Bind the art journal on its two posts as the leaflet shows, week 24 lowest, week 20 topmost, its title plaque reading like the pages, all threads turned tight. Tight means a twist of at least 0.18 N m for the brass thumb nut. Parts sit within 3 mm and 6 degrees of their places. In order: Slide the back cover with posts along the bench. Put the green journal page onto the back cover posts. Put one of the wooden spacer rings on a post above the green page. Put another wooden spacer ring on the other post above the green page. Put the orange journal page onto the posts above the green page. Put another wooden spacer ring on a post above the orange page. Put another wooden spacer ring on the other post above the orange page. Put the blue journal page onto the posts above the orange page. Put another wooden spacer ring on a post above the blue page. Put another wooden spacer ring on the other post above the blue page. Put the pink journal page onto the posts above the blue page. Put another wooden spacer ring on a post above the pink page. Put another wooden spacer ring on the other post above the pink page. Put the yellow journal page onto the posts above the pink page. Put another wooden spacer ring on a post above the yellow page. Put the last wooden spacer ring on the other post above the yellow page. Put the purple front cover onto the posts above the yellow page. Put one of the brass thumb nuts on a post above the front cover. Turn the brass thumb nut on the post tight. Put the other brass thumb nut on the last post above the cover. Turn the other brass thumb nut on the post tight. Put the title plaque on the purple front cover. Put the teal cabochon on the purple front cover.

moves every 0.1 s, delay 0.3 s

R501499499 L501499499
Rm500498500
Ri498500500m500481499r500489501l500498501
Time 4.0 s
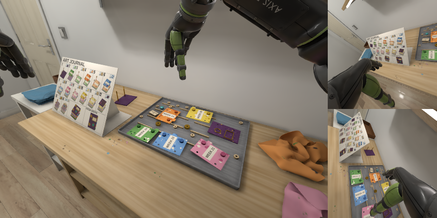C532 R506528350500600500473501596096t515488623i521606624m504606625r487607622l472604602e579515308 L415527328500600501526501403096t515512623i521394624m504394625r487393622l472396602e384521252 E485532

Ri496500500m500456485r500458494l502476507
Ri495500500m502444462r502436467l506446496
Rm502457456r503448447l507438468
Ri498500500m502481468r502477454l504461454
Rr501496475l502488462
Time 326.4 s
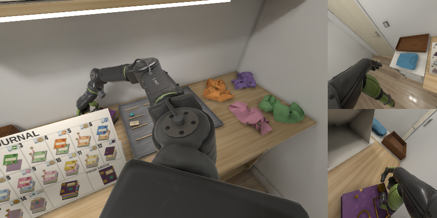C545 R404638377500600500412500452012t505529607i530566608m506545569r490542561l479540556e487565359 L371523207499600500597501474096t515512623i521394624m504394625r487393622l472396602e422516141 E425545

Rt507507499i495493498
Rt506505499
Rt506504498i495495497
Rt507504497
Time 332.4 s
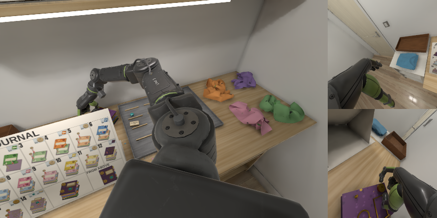C545 R404638377500600500412500452007t503532606i530562607m506545569r490542561l479540556e487565359 L371523207499600500597501474096t515512623i521394624m504394625r487393622l472396602e422516141 E425545

Ri495495497
Rt507504498i495495497
Rt508504497i494495496
Rt508504497i494495497
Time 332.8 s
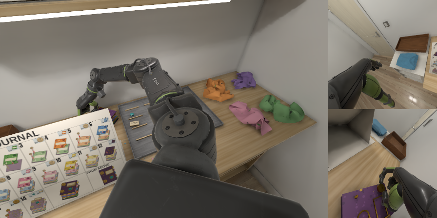C545 R404637377500600500412500452005t506534607i528561608m506545569r490542561l479540556e487565360 L371523207499600500597501474096t515512623i521394624m504394625r487393622l472396602e421516141 E425545

Rt509504496
Rt508505496i495493496
Rt507505496
hold
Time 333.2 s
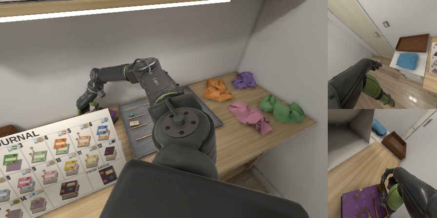C545 R404637377500600500412500452008t512532608i522565609m506545569r490542561l479540556e487565359 L371523207499600500597501474096t515512623i521394624m504394625r487393622l472396602e421516141 E425545

Rt502498499i499501499
Rt501497499i500504500
Rt499497499i501505500
Rt494498500i505503500
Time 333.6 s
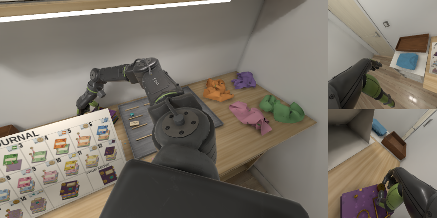C545 R404638377500600500412500452011t517529607i518565608m506545569r490542561l479540556e487565359 L371523207500600500597500474096t515512623i521394624m504394625r487393622l472396602e422516141 E425545

Rt489501500i510499500
Rt487503500i512495500
Rt491504500i508494500
Rt497506500i502493499
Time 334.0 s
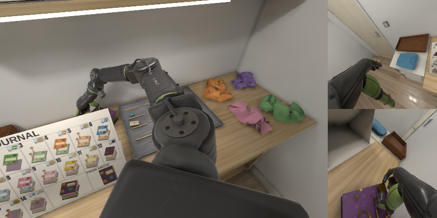C545 R404638377500600500412500452015t512527606i523569608m506545569r490542561l479540556e487565360 L371523207499600500597501474096t515512623i521394624m504394625r487393622l472396602e422516141 E425545

Rt504508499i497492498
Rt506509498i495492497
R501499499t506505499
Rt506504498i495495497
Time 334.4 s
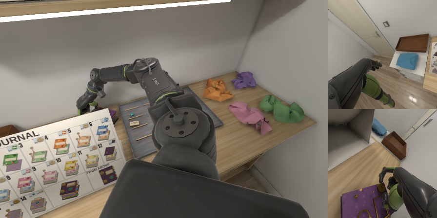C545 R404638377500600500412500452005t504533606i530561607m506545569r490542561l479540556e487565359 L371523207499600500597501474096t515512623i521394624m504394625r487393622l472396602e422516141 E425545

Rt507504498i495495497
Rt507504498i494495497
Rt508504498i494495497
Rt508504497i494494496
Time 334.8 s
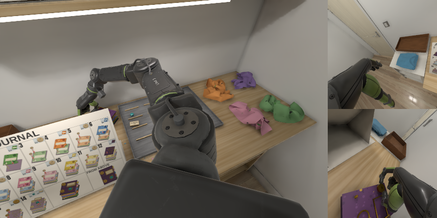C545 R404638377500600500412500452005t507533607i528562608m506545569r490542561l479540556e487565360 L371523207499600500597501474096t515512623i521394624m504394625r487393622l472396602e421516141 E425545

Rt508504496i495493496
Rt507505496i496493496
hold
Rt502498499i498500499
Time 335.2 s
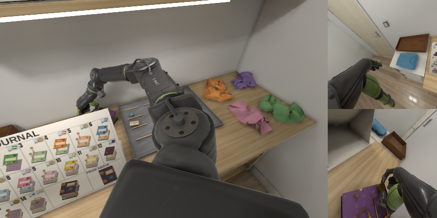C545 R404638377500600500412500452009t513531608i521565609m506545569r490542561l479540556e487565360 L371523207499600500597501474096t515512623i521394624m504394625r487393622l472396602e421516141 E425545

Rt501497499i499503500
Rt500497499i500504500
Rt497498500i504504500
Rt492500500i509500500
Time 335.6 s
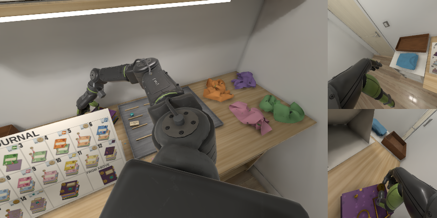C545 R404638377500600500412500452011t516529606i517565608m506545569r490542561l479540556e487565359 L371523207500600500597500474096t515512623i521394624m504394625r487393622l472396602e422516141 E425545

Rt488502500i512497500
Rt488503500i510495500
Rt494505500i504494499
Rt501507499i499492498
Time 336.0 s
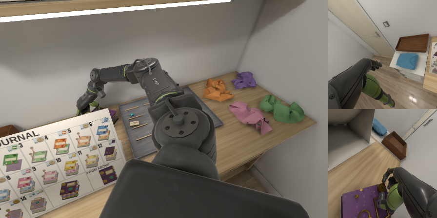C545 R404638377500600500412500452014t509528606i526568608m506545569r490542561l479540556e487565359 L371523207499600500597501474096t515512623i521394624m504394625r487393622l472396602e422516141 E425545

Rt505509499i495491498
Rt507507499
Rt506505499
Rt507504498i495495497
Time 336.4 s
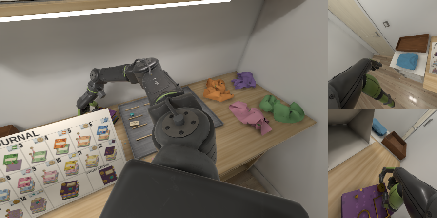C545 R404638377500600500412500452004t505534606i530560607m506545569r490542561l479540556e487565359 L371523207499600500597501474096t515512623i521394624m504394625r487393622l472396602e422516141 E425545

Rt507504498
Rt508504497i494495496
Rt508504497i494495496
Rt509504496i494494496
